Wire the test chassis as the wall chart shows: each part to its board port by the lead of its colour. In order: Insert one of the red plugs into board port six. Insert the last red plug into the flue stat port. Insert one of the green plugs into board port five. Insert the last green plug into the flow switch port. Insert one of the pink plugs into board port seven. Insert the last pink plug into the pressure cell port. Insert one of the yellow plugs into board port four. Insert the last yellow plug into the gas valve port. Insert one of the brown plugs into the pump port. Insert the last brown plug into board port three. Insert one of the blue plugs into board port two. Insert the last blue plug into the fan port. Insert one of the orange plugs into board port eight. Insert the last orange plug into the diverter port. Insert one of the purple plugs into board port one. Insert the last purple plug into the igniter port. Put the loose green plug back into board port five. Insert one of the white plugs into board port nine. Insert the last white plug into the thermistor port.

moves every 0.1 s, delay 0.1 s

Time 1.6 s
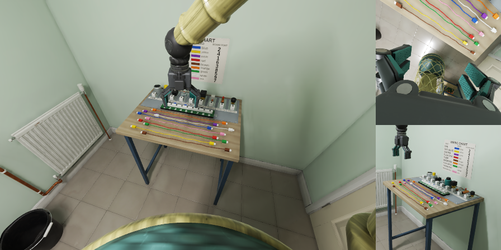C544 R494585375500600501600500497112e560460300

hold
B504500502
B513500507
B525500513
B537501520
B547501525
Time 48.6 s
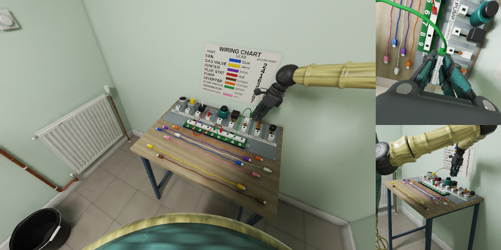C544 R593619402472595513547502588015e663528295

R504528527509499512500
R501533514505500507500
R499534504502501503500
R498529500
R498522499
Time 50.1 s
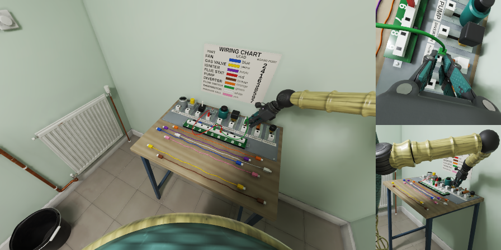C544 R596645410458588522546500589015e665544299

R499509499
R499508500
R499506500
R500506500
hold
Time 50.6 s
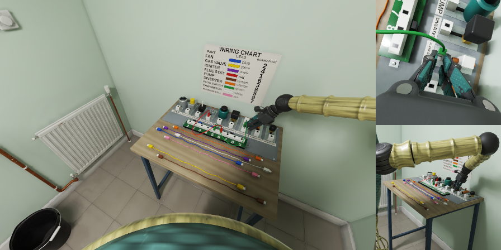C544 R596650410458588522546500589015e665546300

R500506500
hold
hold
R499502500
R499499500
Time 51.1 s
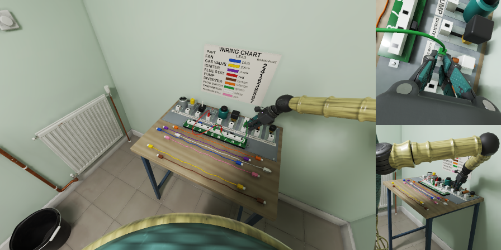C544 R596650410457587523546500589015e666546300

R500498500
R500497499
R500498499
R500500499
R499503500
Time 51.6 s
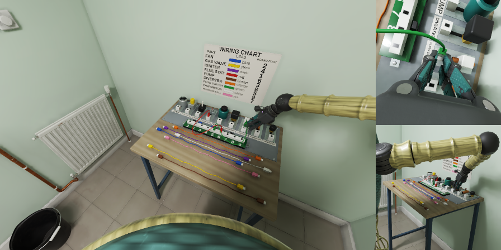C544 R597649410458588522546500589015e665545300

R499504500
R499503500
R499504500
R499504500
hold
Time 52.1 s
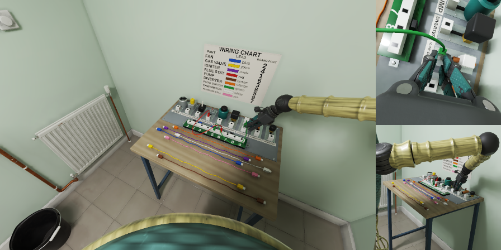C544 R597651410458588522546500589015e665546300

hold
R499505500
R499507500
R499509500
R499512500
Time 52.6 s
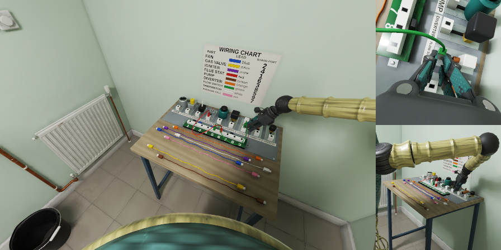C544 R597652410457588523547500589015e665547300

R499512500
hold
R499506500
R499504500
R499501500
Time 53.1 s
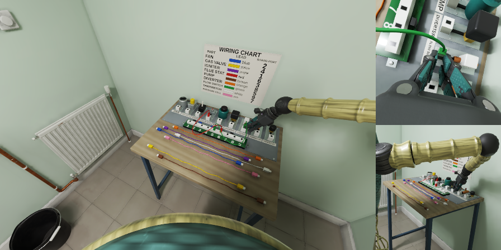C544 R597653410457587523547500589015e666547300

R499499500
R499498500
hold
hold
R499498500500500500511
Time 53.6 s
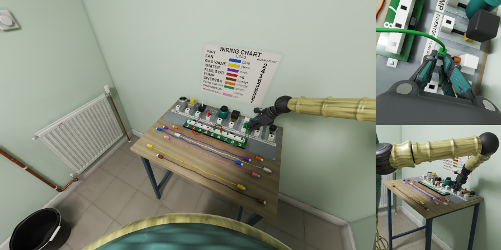C544 R597652409458588522546500589015e665546301

hold
hold
hold
R501496499
R505490497
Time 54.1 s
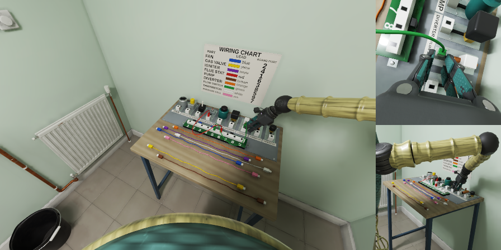C544 R597652409458588522546500589026e665546300

R509480494e509500485
R513470492e512497478
R516464491500500500503e511491476
R516461489499499499500e509488477
R511462482497499495507e506483479
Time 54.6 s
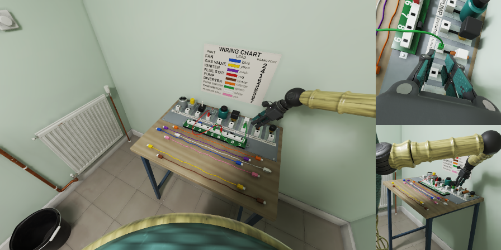C544 R604635405458588522546500589026e670542289

R502466472493500488500e500474485
R491472465490500483513
R483479461489500479500
R479485458488500477517
R478489457487500476500e468452519
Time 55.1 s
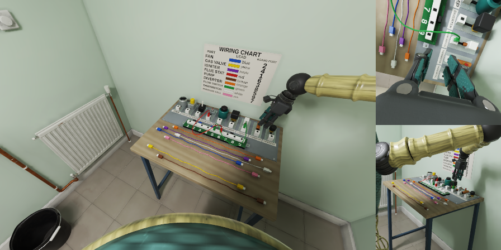C544 R601623389483598509547500588043e668529285

R479494456486500476504e463456525
R479500456486500477500e459459530
R478506456487500477504e454463534
R478512455487500478500e449469539
R478517457488500479500e447478543
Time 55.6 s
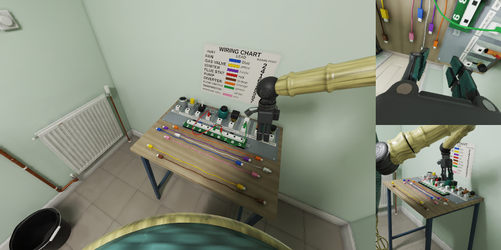C544 R590622365526596487547499588051e648506298

R478521457489500480500e444486546
R480525460489500481500e443496549
R483527466489500483500e444505549
R486530473491500485500e449514546
R491532483493500488500e458522541
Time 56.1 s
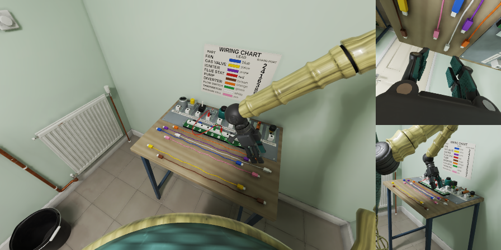C544 R579637343559575469547500588051e614502327

R496528492495500492500e471522531
R499522497497500495500e481518521
R500514498498500497500e490513512
hold
hold
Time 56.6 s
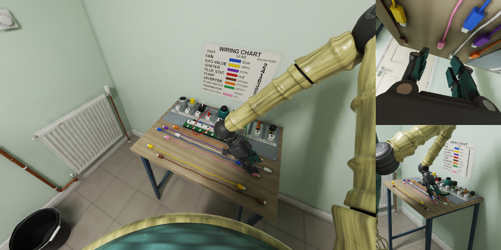C544 R578647341566567465547501588051e604510337

hold
R499500500
R500501500499500498495
R501503500498500495500
R501504499496500492490
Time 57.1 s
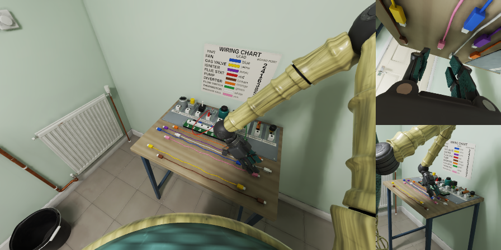C544 R578647341568564464547500588046e601511339

R501505498494500489500
R501506498494500487492
R502506498494499487500e473518518
R502507498494499488496
R502508498494500490500
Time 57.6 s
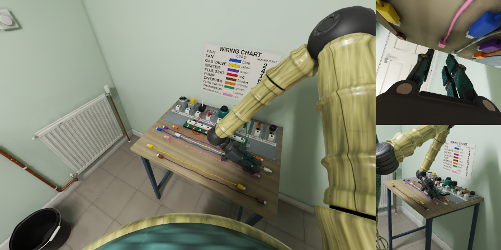C544 R580651340580543458546500589026e586520348

R501508499496500492497
R501509498498500495500
R501510498499500498500
R502509499
R501506500
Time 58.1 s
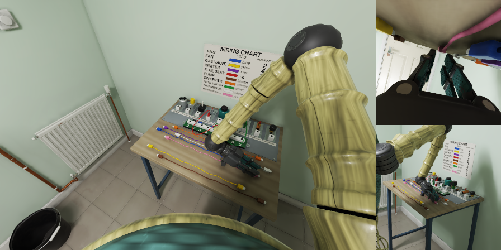C544 R581656339583535456547500588023e580527352

hold
hold
R500500499500500500484
hold
hold
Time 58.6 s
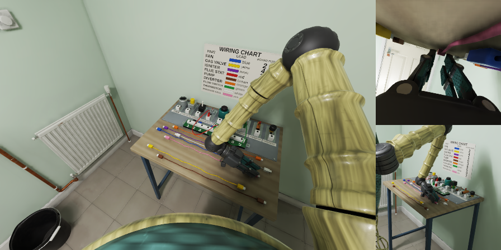C544 R581657339583535456547500588016e580527352

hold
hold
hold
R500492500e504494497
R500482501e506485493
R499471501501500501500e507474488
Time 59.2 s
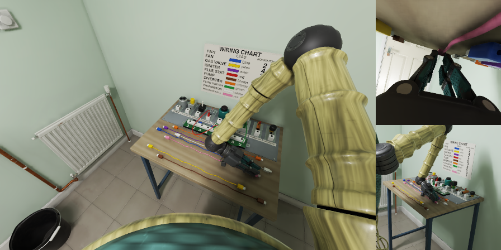C544 R581654339583535456547500588015e581527352

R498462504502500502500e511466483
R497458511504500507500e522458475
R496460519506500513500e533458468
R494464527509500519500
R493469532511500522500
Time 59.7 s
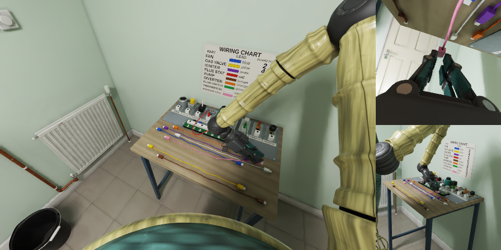C544 R579632347574554461546500589008e596503336

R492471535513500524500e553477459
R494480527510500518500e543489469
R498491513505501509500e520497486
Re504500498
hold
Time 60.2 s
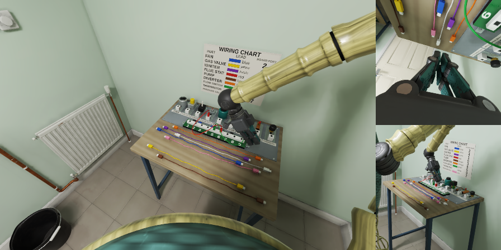C544 R576624358557576470547500588004e612497324

hold
hold
R502507496499500499511
R503516491499499498532
R505526485498498496500e493512513
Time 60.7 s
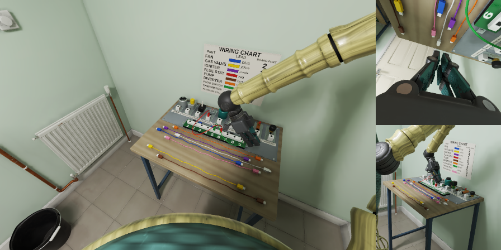C544 R577627356558575470546500589025e611498325

R507533481497498495531e491517518
R508536480497498495500e489520520
R508534481498498495517e489520519
R505526484498498496500e491517515
R504518489499498497500
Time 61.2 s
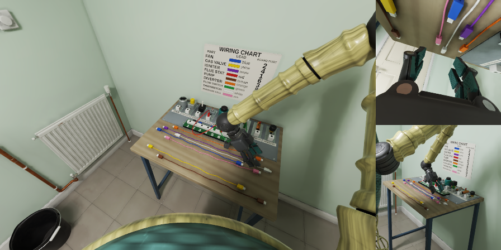C544 R581645346566568468543500590065e606508335

R502508495
R500502499500500500500
R499500500
hold
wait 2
R500501499498500496492
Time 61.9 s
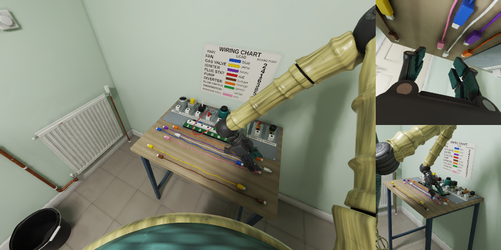C544 R582647345567567469542500591065e605510336

R501503499497499493480
R501505499496499490500
R501505498495499488489e472515519
R501506497494499487500e470519520
R501506498494499487492e470519518
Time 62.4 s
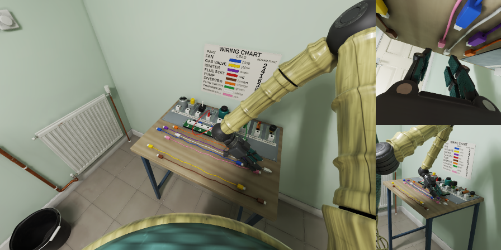C544 R582649344576555466541500591035e594514343

R501507498495499488500
R501507498496499490496
R501509498497499494500
R501510499499500497500
R502510499
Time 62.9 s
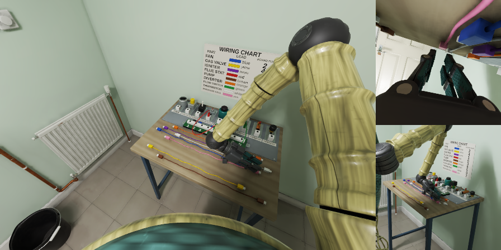C544 R583654343586535463540500592023e580525351

R501508499
R500504500
R500501500
R500500500500499500485
hold
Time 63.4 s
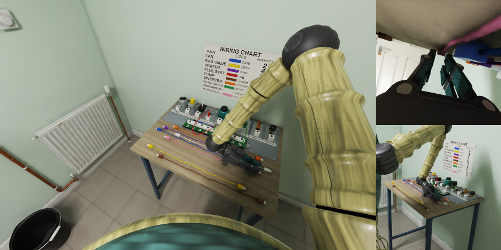C544 R584657343586535463540499592023e579527352

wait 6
R500500499
hold
hold
R500492499e505495497
R500483500e507487494
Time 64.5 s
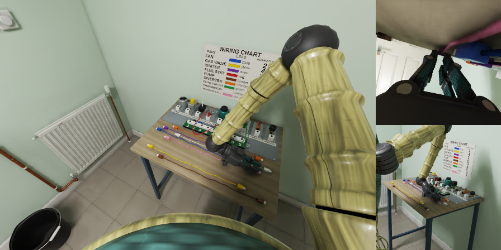C544 R584657343586535463539499592015e579527352

R500471501500501501500e509475488
R499463503501501503500e511466482
R496459510504501508500e521458474
R494459518506501513500e533458468
R493464525508501518500e542463464
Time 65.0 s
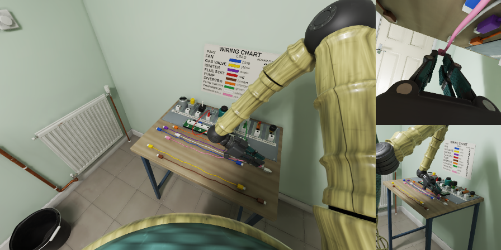C544 R583638346582544464540499592015e591507340

R492468530510501522500e550470460
R490472532511501525500e554479459
R490475533511502526500e555488461
R489478534512502526500e555498464
R489483535513501526500e554507467
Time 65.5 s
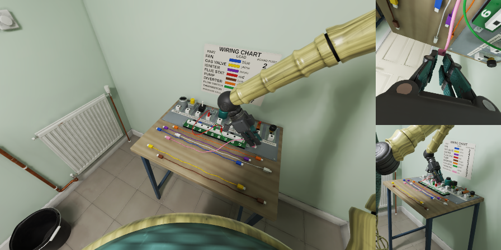C544 R577622363553581475543500590015e619497319

R489489536514501527500e552516470
R488492537514502528500e551523473
R488496536514502528500e548530477
R488500537514501528500
R488504536514501527500
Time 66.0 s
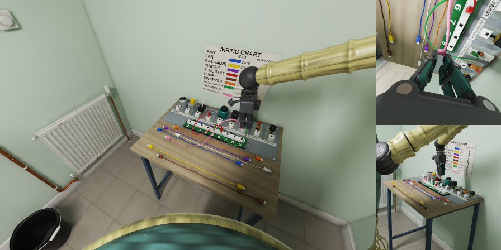C544 R571617381512599494545500590015e640506309

R489509532513502525500
R491518525510502520500
R494526518507501515500e519535499
R496532510505500509500e511527503
R498533503e504518506
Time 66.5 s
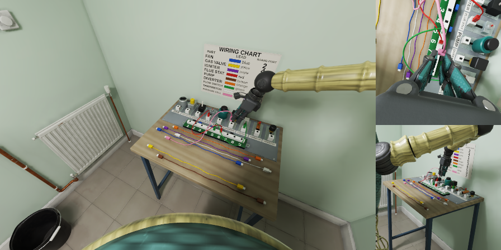C544 R566625397470594514546501589015e656527305

R499528499e500512507
R499520498
R499511499
hold
hold
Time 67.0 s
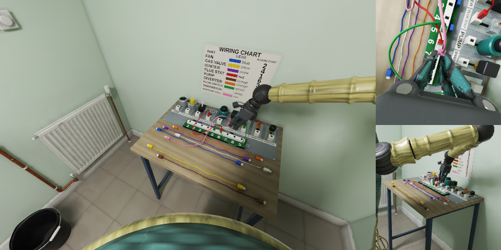C544 R566636397469594516546500589015e655530307

hold
hold
R500507498
R502514496
R503519496500501501500
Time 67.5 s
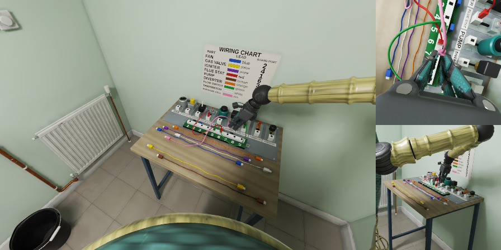C544 R566638396469594515546501589015e655531308

R503519496
R501517497e501509503
R500512499
R500509500
R499508499
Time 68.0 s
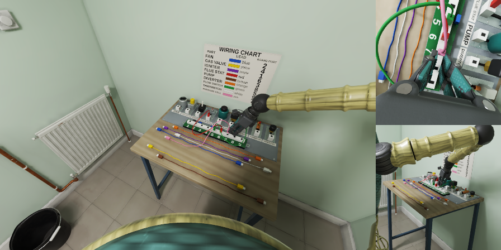C544 R567646395468594516547501588015e656535309

R499507499
R499505499
R499505500
hold
hold
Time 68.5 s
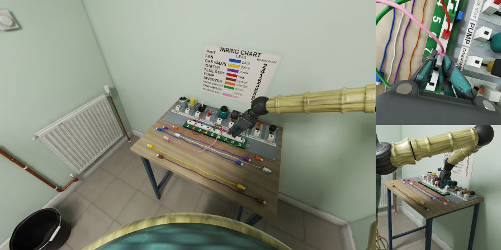C544 R567649395468593516547501588015e656536310

hold
R499505499499500498500
R499507499
R499509500498500498500
R499511500498500498500
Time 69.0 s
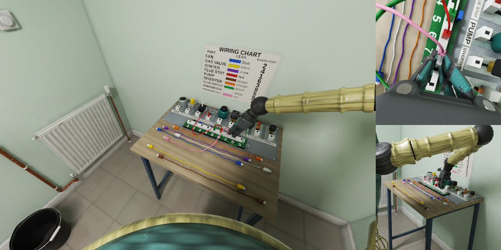C544 R567649395469594516547500588015e655535311

R499511499498500498500
R500508499
R500506499
R500504499
R500501499
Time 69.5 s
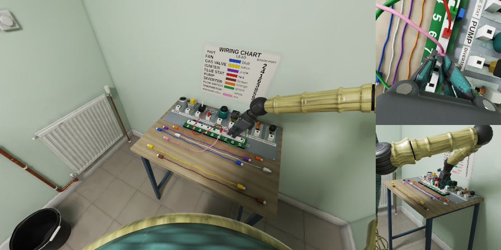C544 R567650395469594515547501588015e654535311

R500499499
R499498499
hold
hold
hold
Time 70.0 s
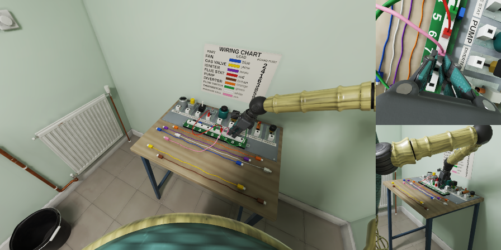C544 R567650395471595514547501588015e653534311

R500498499500499500511
hold
hold
hold
R500497500e502502498
R502490499e504501495
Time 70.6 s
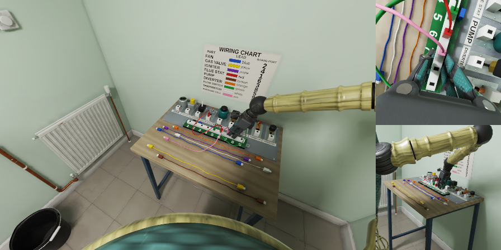C544 R567650395471595514546501589026e654534311

R505481497
R507471496
R508465495
R509462495e510490480
R509463496e510492480
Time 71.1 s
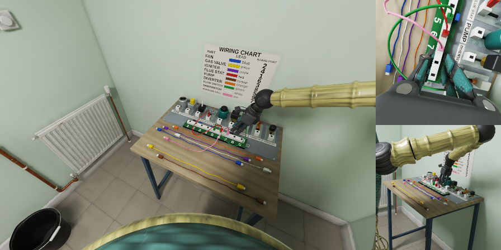C544 R571636393471594514546501589026e659530302

R509465496e509493482
R508471496e507494485
R505479497e504495490
R502488499e502498495
R500495500
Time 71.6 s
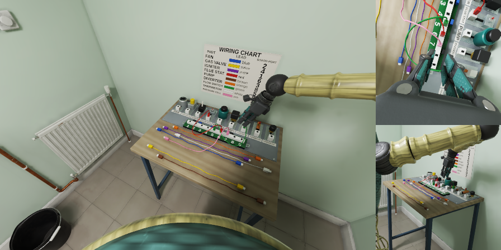C544 R575621391471594514546501589026e662527295

hold
hold
R494499500498504499500
R489499500497509498506
R482499500495515498500
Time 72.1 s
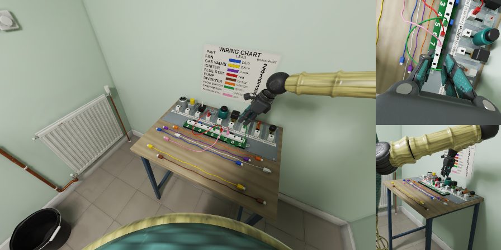C544 R574620391472595514550502586026e659524297

R475499500493521497507
R470498500491525496500e466472526
R467497501490527496504e461472528
R465497501489529496500e456472529
R465498500489530496503e455474527
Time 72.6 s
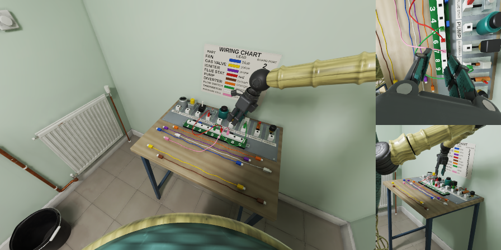C544 R559619392483598509582510556042e641509310

R465499500490530497500e456478525
R465499500490529498500e457482524
R465500500489529499503e460487522
R465501500489529500506e464492520
R465502500490529501500e468495518
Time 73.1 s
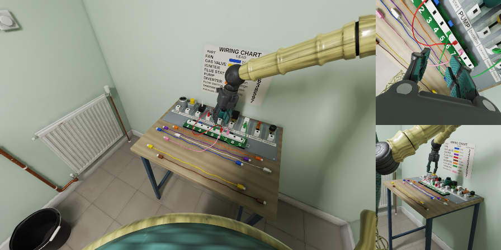C544 R542619392489599497599512506048e622501321

R464502501490529502503e471498517
R464503500490529503500e475501515
R465505501491529504503e480503513
R464506501492529505500e483505512
R464507501492529507503
